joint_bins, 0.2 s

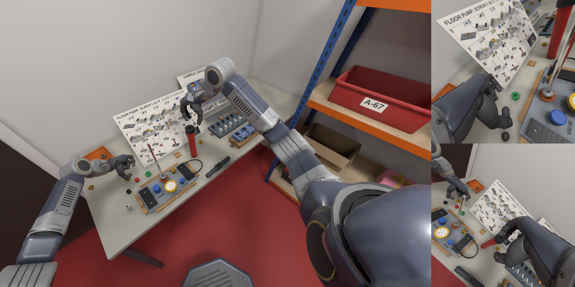R joints 24 69 -49 78 56 -84 0, 605 -95 1098, 0 0 -100, 80 60 0, 39, tips 15 20 125, 24 74 125, 6 73 125, -10 40 66, -21 39 60. L joints 41 47 -58 57 65 -54 -11, 620 215 856, -9 -33 -94, -97 24 1, 24, tips 16 -20 107, 17 -74 107, 6 -43 74, -10 -40 66, -22 -39 59. Torso joints 639. Base. Camera 110 -24 1499, 64 -21 -74, -31 -95 0

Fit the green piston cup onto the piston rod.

128 128 128 129 128 128 128 103 128 128 128 128 128 128 128 128 128 128 128 128 128 128 128 99 133 138 85 143 148 107 64 128 128 128 128 128 128 128 128 128 128 128 128 128 128 128 128 128 128 128
